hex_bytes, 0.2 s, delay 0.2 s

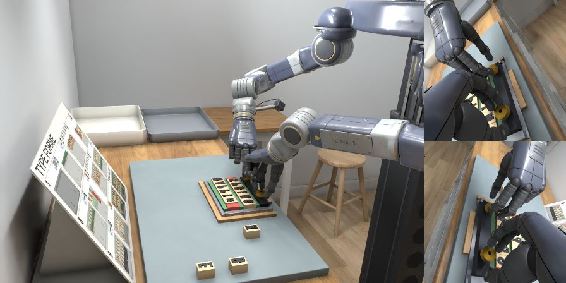R 109 443 978, -1 100 -6, -5 -6 -100, 27, tips 15 26 125, 24 68 125, 6 68 125, -10 41 63, -22 40 57. L 140 443 864, -10 99 2, 36 6 -93, 27, tips 15 -26 124, 24 -68 125, 6 -68 125, -10 -40 65, -22 -40 59. Base. Camera 518, 1 35 94, 100 -3 0

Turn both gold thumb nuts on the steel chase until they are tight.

7FD8087FA803847415B708008008008008008008008008008008008008008008008107E78057B37E7419B85800800800800800800800800800800800800800800800800800800
